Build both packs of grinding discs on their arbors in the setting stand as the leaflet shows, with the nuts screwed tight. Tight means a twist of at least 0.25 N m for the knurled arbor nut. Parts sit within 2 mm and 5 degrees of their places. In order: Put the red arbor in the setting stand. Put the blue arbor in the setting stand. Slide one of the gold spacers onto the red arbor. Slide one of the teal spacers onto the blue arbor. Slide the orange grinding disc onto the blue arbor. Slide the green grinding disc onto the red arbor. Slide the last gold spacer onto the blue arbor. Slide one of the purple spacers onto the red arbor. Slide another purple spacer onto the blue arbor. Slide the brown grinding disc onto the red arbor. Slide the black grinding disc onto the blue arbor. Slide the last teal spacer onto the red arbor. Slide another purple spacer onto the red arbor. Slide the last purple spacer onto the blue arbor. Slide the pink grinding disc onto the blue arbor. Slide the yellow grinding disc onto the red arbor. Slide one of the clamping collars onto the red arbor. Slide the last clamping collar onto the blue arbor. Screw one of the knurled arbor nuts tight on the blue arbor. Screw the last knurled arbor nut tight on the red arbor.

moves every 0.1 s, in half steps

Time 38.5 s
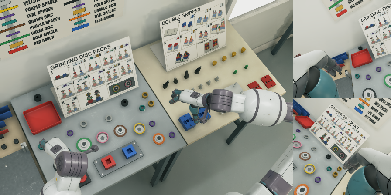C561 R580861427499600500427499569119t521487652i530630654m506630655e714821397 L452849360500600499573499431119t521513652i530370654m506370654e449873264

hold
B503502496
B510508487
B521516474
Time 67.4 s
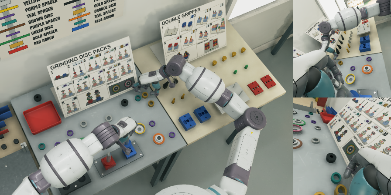C561 R541914477497598482401499517023t524528633i525589635m508554592e663879425 L518875396507600498452502413004t524459633i529425636m509444579e414837301

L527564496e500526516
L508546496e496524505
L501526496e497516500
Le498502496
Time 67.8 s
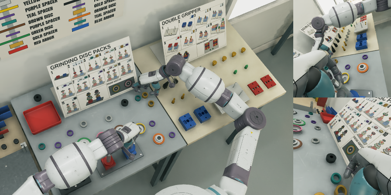C561 R541914477497598483401499517023t524528633i525589635m508554592e663879425 L521885395508600499452503413004t524459633i529425636m509444579e414841304

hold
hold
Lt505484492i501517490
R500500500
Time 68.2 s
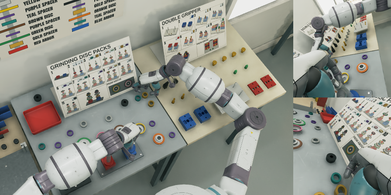C561 R541914477497598482401499517023t524528633i525589635m508554592e663879425 L522886395508600499452503413004t525459633i530425636m509444579e414841303

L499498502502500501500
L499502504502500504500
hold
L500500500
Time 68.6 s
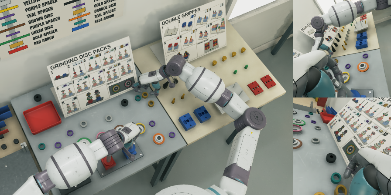C561 R541914477497598482401499517023t524528633i525589635m508554592e663879425 L521886396507600500452503413004t526459633i530426636m509444579e414841304

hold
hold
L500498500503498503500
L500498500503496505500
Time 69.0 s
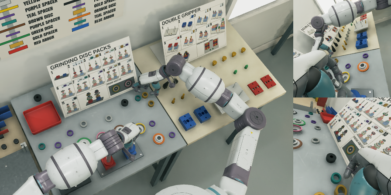C561 R541914477497598482401499517023t524528633i525589635m508554592e663879425 L521886396507600500452503413004t526459633i530426636m509444579e414840304

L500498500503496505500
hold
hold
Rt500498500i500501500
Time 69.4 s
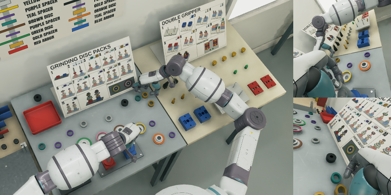C561 R541914477497598482401499517023t524528633i525589635m508554592e663879425 L521887396504600502454504412004t526459633i530426636m509444579e414839304

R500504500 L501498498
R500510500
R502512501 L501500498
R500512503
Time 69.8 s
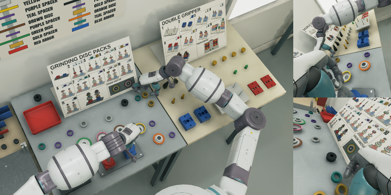C561 R541916477497598482401499517026t524526633i525590635m508554592e663880425 L521887396504600502453504412004t526459633i530426636m509444579e414839304

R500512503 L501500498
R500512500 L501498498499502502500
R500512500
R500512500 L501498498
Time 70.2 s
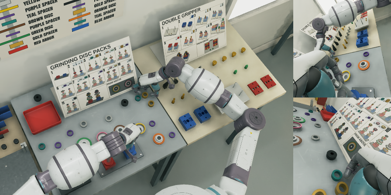C561 R541918477497598483401499517026t524526633i525590635m508554592e663881425 L521887396503600502453503412004t526459633i530426636m509444579e414839304

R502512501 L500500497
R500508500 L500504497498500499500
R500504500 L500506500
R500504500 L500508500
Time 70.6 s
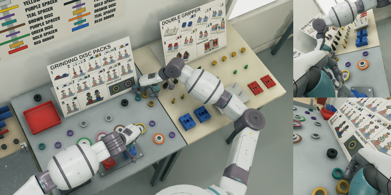C561 R541920477497598482401500517026t524526633i525590635m508554592e663881425 L521888395503600501453503412004t526459633i530426636m509444579e414840304

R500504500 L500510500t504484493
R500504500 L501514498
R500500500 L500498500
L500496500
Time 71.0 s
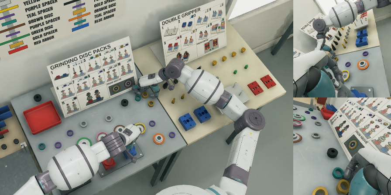C561 R541921477497598483401499517026t524526633i525590635m508554592e663882425 L521888395504600501453503412004t527459633i530426635m509444579e414841304

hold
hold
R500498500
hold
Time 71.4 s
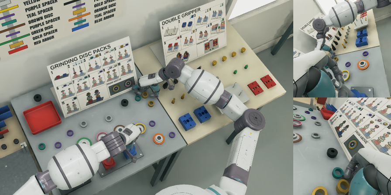C561 R541920477497598483401499517026t524526633i525590635m508554592e663882425 L521888395503600501453503412004t528459633i530426635m509444579e414841305

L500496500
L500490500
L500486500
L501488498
